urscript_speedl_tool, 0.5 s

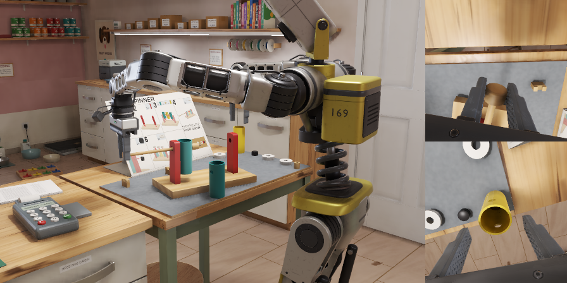R 110 377 1982, 0 100 0, -65 0 76, 70. L -272 378 1410, 0 100 1, -50 -1 86, 27. Base. Camera 1390, 0 23 97, 100 1 0

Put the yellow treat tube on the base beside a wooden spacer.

speedl(in_tool([0.001, 0.000, 0.082, 0.00, 0.00, 0.00]), a=5) # right
rq_move(92) # right
speedl(in_tool([0.000, 0.000, 0.000, 0.00, 0.00, 0.00]), a=5) # left
rq_move(255) # left
set_base([0.000, 0.000, 0.000])
